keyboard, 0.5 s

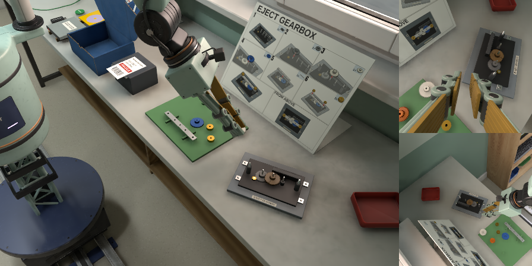R 95 640 642, 55 82 -13, -24 1 -97, 18. Camera 757, 0 72 69, 100 0 0

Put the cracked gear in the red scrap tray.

> d72 f2 s83 e7
